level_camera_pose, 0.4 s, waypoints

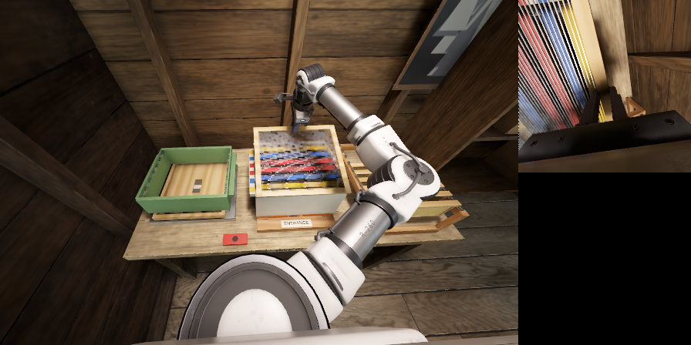R 145 414 608, -2 95 31, -5 -31 95, 20. Base. Camera 732, 0 76 66, 100 0 0
R536604402498595531495469595020 B500500500

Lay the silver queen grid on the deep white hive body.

R536621407500600507495493600000
